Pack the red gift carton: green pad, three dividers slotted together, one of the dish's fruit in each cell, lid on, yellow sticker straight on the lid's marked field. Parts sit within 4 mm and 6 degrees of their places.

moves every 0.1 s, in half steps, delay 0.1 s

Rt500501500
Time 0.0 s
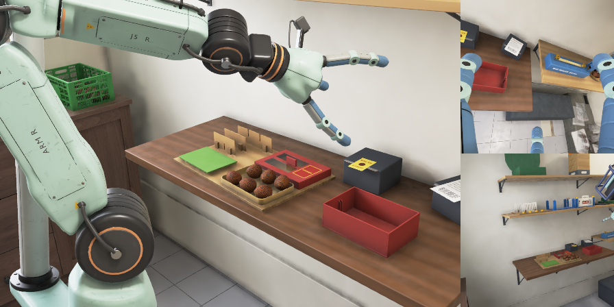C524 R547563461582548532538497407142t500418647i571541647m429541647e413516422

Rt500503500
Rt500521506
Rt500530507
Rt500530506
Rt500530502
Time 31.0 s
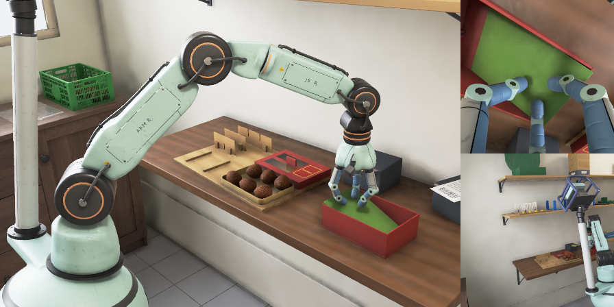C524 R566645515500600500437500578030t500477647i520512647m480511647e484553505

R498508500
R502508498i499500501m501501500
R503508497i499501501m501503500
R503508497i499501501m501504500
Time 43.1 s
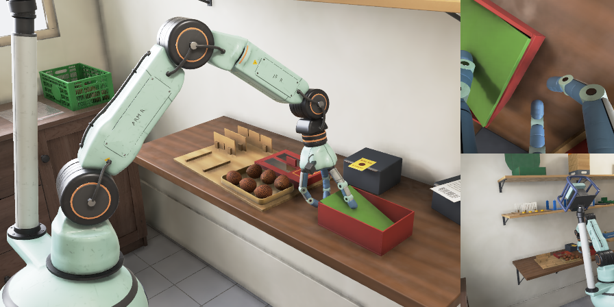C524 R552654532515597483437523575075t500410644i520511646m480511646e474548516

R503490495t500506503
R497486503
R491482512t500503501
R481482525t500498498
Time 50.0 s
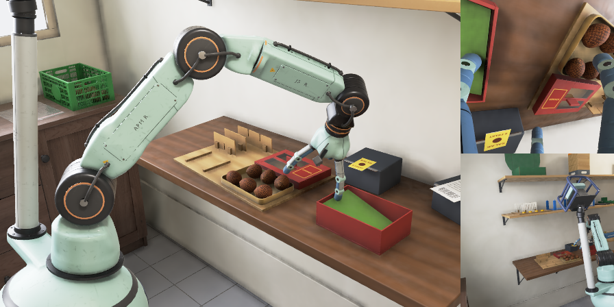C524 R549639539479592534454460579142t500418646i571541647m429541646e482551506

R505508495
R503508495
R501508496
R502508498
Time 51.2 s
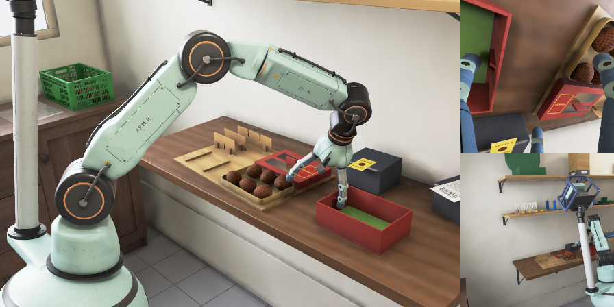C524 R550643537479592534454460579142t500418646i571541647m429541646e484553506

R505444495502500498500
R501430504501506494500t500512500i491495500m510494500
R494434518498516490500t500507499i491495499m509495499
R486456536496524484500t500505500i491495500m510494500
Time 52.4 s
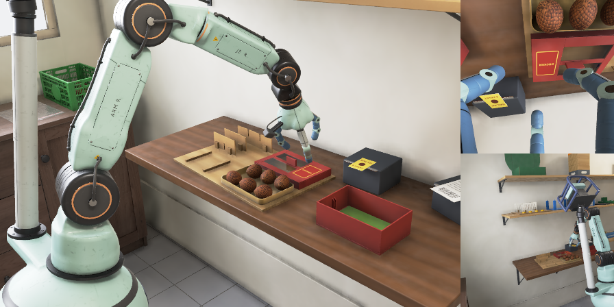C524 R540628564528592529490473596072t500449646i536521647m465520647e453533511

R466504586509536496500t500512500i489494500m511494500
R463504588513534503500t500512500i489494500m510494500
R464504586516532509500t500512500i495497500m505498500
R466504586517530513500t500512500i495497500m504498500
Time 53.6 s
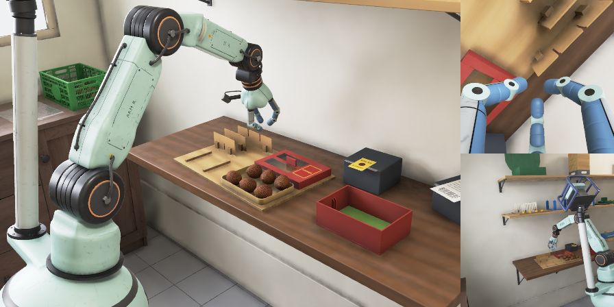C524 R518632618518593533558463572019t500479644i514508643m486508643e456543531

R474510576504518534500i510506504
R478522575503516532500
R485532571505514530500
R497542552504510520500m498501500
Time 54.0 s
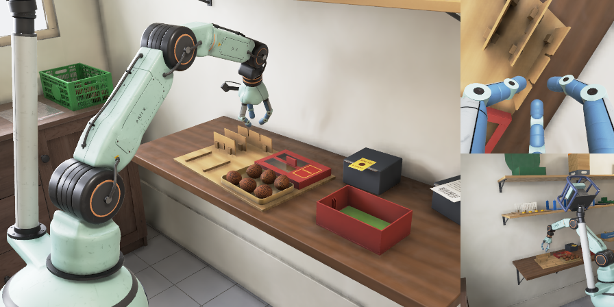C524 R511636634499594534575478563032t500475647i520512646m479511647e462555543

R511542528502504508500
R509528512
hold
hold
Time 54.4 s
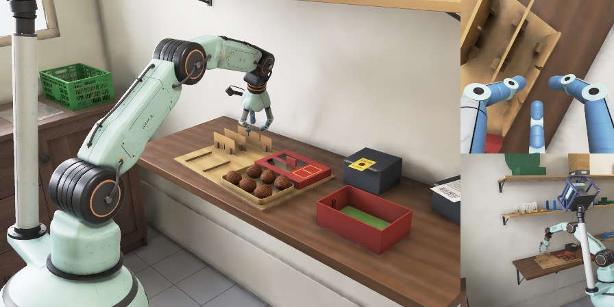C524 R512643640494594534578483560034t500475647i521513646m478512647e466565549

hold
R501520496t500505500i496498500m505498500
R501538494
R501538496t500505500
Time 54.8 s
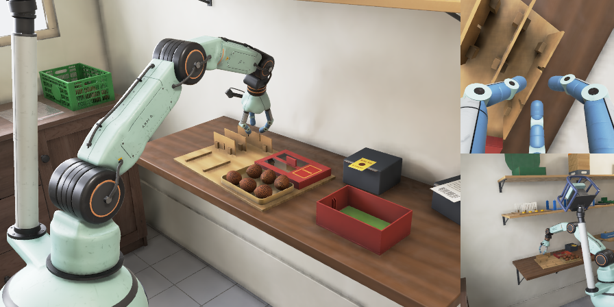C524 R512645639494594535578482560030t500477647i520512646m480511647e466565549

R502528498t500505500i496498500m505497500
R500514500t500505500i496498500m504497500
R500506500t500505500i496498500m504497500
Rt500505500i496497500m505497500
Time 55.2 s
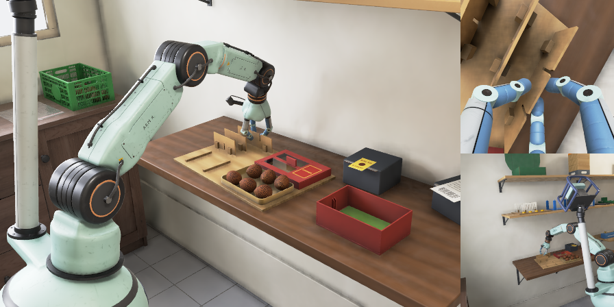C524 R512650639494594535578482560019t500483647i516510646m485509647e467567550

R500500500t500505500i496497500m505497500
Rt500505500i496497500m505497500
Rt500505500i496498500m505497500
Rt500501500i496497500m505497500
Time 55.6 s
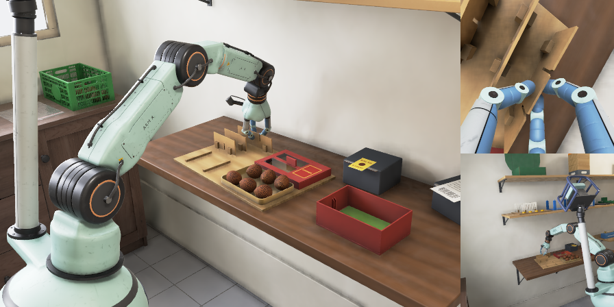C524 R512650639494594535578482560008t500489647i511507647m490506647e467567550

Ri495497500m501500499
hold
Ri495496499m499500499
Rt500504498i497497498m504497498
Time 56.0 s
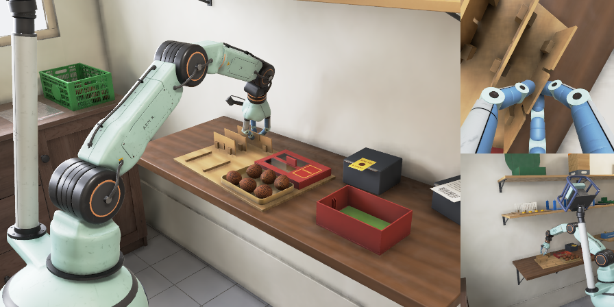C524 R512650639494594535578482560005t500488647i508505647m492505647e467567550

Rt500508496i492495495m509494496
Rt500512494i488492491m514492492
Rt500513494i487491491m514492492
R500498500m512492492
R500486500500500502500m513492492
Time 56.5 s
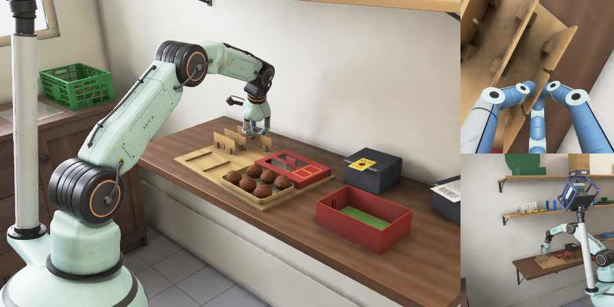C524 R512650639494594535578482560000t500490647i506504646m494504646e467567550

R500470500i488492492
R502448500
R503432495500502498500
R512436471500504492500
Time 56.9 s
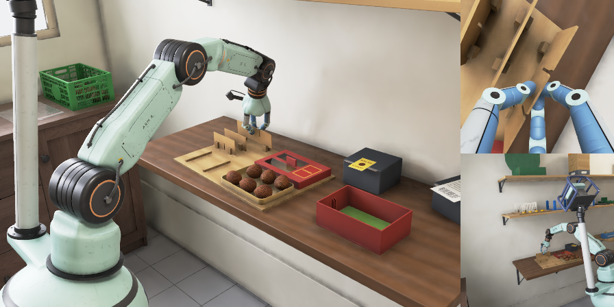C524 R513642639494594535578483560000t500490647i506504646m495504646e466564548

R524450441500506484500
R533468419499508478500
R537482408499508476500
R538490405499508476500
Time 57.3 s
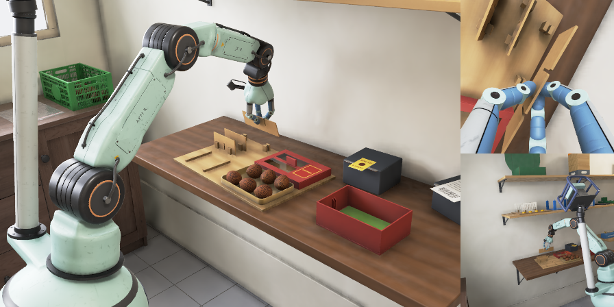C524 R518633628506593535578474557000t500490647i506504646m495504646e462553540

R540492403498508474500
R540492403497508476500
R540492405496508480500
R540494405495506485500
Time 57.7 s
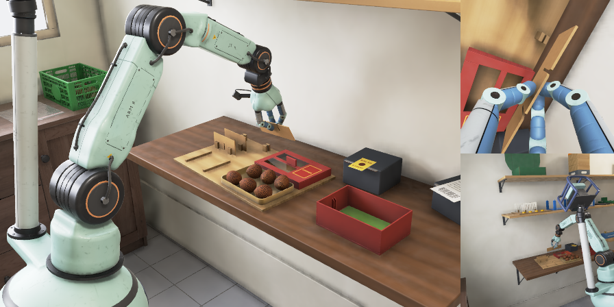C524 R527631607525591534575460552000t500490647i506504646m495504646e457541527

R540496405493506487500
R542496404491504490500
R542496406492502494500
R542496404490502494500
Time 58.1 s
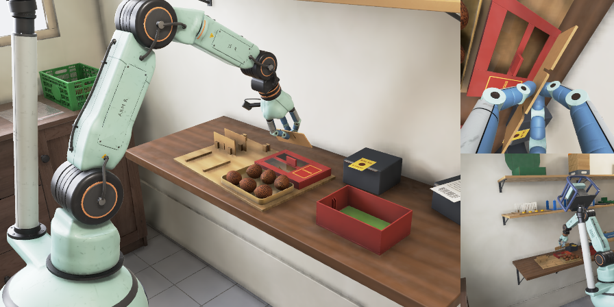C524 R538630583535589529573455551000t500490647i506504646m495504646e454535517

R542496404491504496500
R541498402491502498500
R542498404492500502500
R542498406493500506500
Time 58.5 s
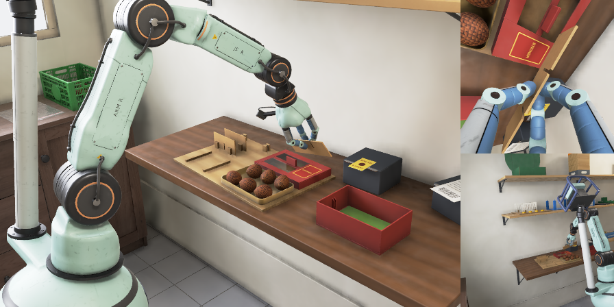C524 R546629565538589524572455553000t500490647i506504646m495504646e454534513

R544498404494498512500
R546500403496496519500
R546502405497494525500
R545504410499492531500
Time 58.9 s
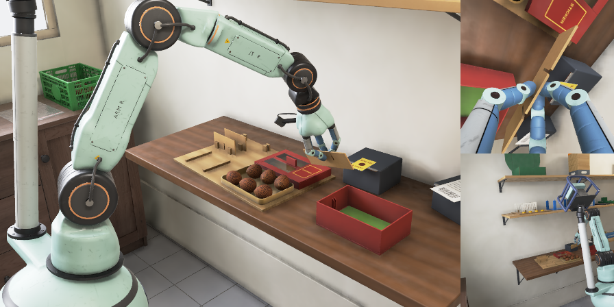C524 R555629544529593521575464556000t500490647i506504646m495504646e461536509

R540504415499492533500
R540504421500492535500
R538504422502492534500
R537506426502492534500
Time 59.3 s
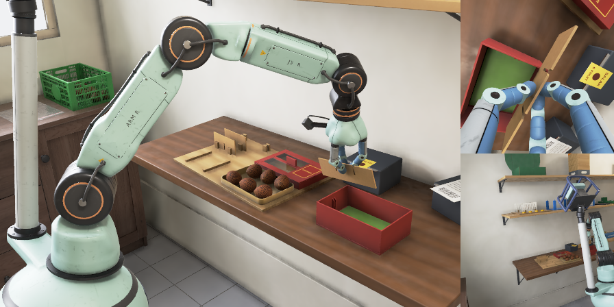C524 R564629525504598522578483561000t500490647i506504646m495504646e478547504

R533510429501492533500
R523526450501494524500
R512536473499496515500
R506524488499498506500
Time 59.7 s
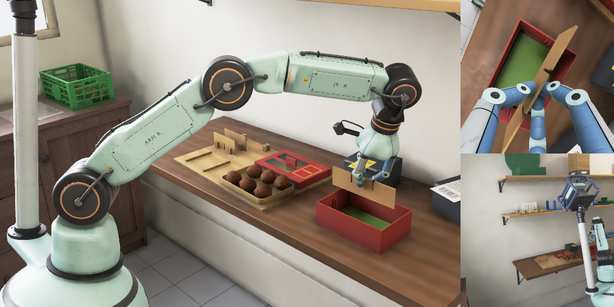C524 R571633510479595522576501565000t500490647i506504646m495504646e498569495

R502510498
hold
hold
hold
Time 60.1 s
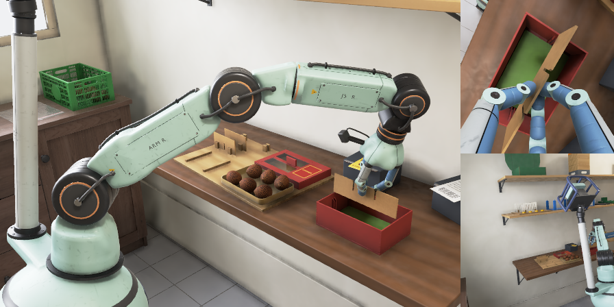C524 R571635509477595522576503565000t500490647i506504646m495504646e499570495

hold
R500502500502500500500
R498504498506498501500
R500506498508498500500
R502508498
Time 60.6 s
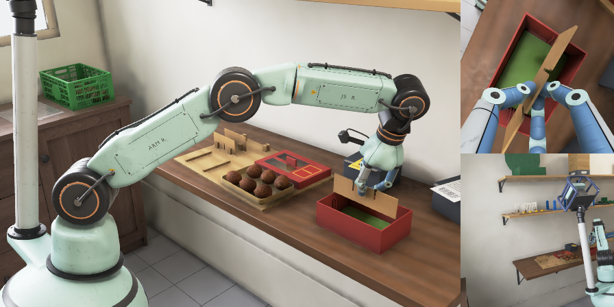C524 R571636509477594524575502566000t500490647i506504646m495504646e499570494

R502508498500500500500
R500510500497500497500
R498510500495500495500
R497508503495500495500
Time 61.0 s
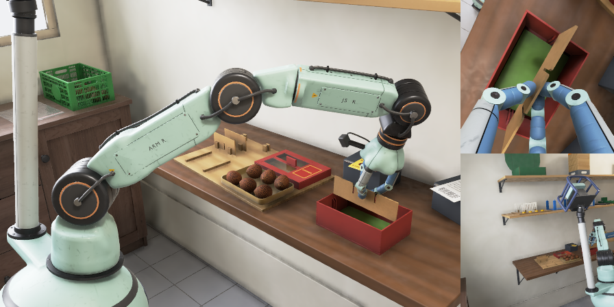C524 R571638509479595524575500566000t500490647i506504646m495504646e498569494

R498506502495500497500
hold
R500500500
hold
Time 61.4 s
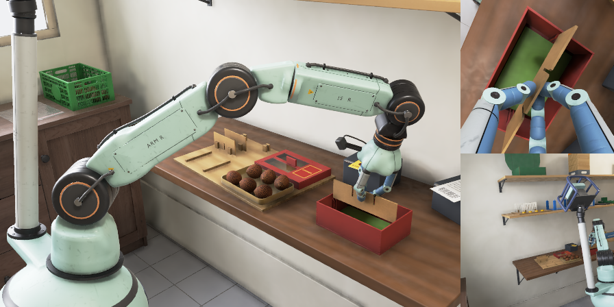C524 R571639509480596522575500566000t500490647i506504646m495504646e497568495

hold
R500500502
R502498502
hold
R500500500
hold
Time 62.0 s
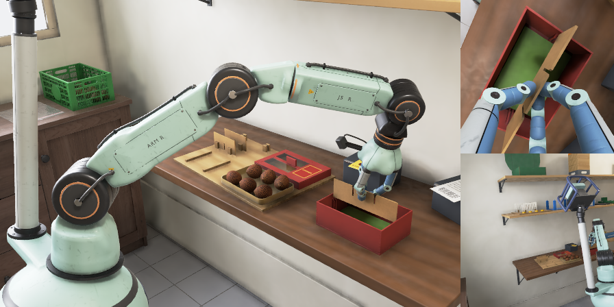C524 R571639509480596522575500566000t500490647i506504646m495504646e497568495

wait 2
R500504500
R500510500
R500512500
R500510500
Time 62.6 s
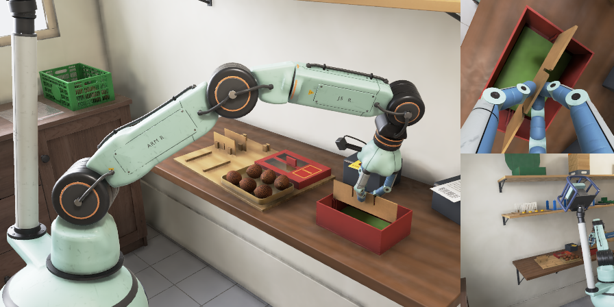C524 R571640509480596522575500566000t500490647i506504646m495504646e497568495

R500510500
R500512500
R500512500
R500510500
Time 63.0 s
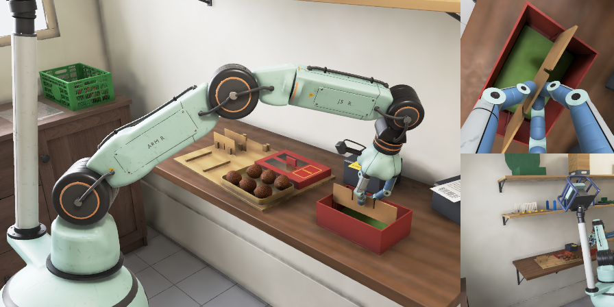C524 R571642509480596522575500566000t500490647i506504646m495504646e498569496

R500510500
R500512500
R500512500
R500510500
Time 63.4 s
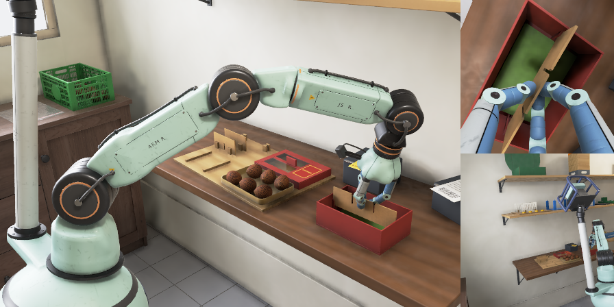C524 R571645509480596522575500566000t500490647i506504646m495504646e498569496

R500510500
R500510500
R500510500
R500510500
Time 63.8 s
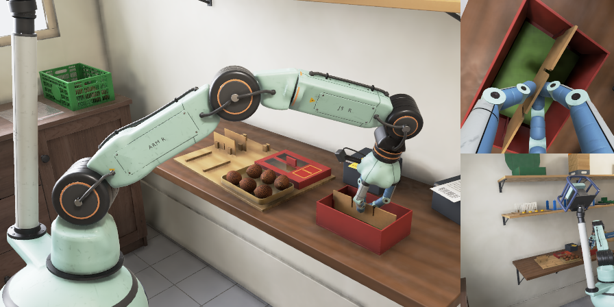C524 R571647509480596522575500566000t500490647i506504646m495504646e498570496

R500510500
R500510500
R500512500
R500512500
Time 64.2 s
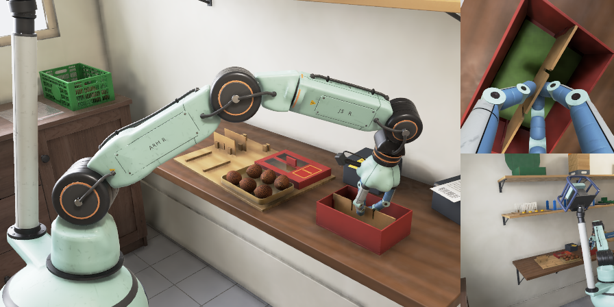C524 R571649509480596522575500566000t500490647i506504646m495504646e499571496

R500510500
R500510500
hold
R500500500t500511494
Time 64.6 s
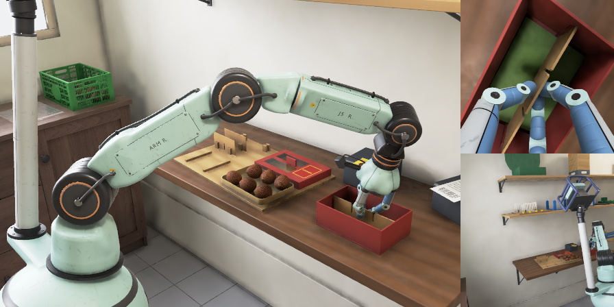C524 R571651509480596522575500566000t500490647i506504646m495504646e499571496

hold
hold
R500500500
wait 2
R500498500t500506497i493495496m507495496
R500496500t500501500i499500500m501500500
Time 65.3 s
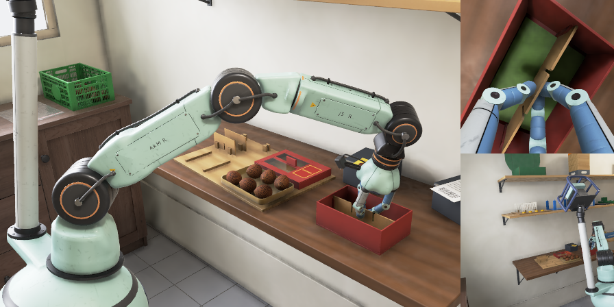C524 R571651509480596522575500566000t500490647i506504646m495504646e499571496

R500494500t500498500i502501500m498501500
R500488500t500496500i503502500m497502500
R500468500t500491499i508504499m491504499
R497450505500500498500t500484499i513507500m486507500
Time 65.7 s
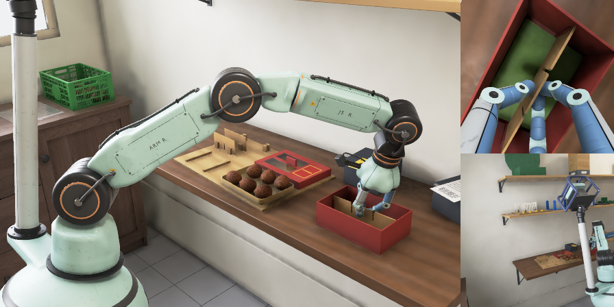C524 R571649510480596522575500566006t500487647i509506647m493506646e498570496

R478448530499502488500t500489499i512506500
R458458559499506476500m491505501
R443470576499508467500
R440482579498510466500t500501500
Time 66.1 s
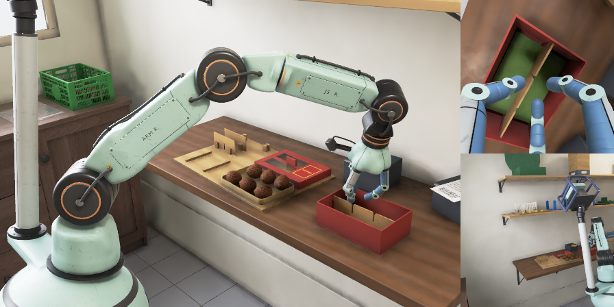C524 R567640516490597522576493565032t500474646i520512647m480512646e489557500

R438488580498510466500m499500500
R438490580499508467500
R435490584499508469500
R437490584501506475500
